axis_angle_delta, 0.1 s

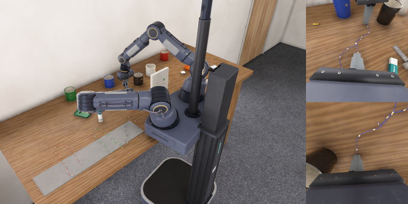R 557 -81 15, -1 0 -100, 27 96 0, 0. L 430 58 27, 58 -44 -69, -61 -79 0, 0. Base. Camera -504 991 1011, 48 -63 -61, -79 -61 1

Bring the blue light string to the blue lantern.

right position: 0.0 0.0 0.0; rotation: -0.06 0.19 0.98 0.2; gripper: 1.8
left position: -0.1 -0.1 -0.3; rotation: 0.80 -0.09 0.59 0.1; gripper: 1.8
base: 0.0 0.0 0.0
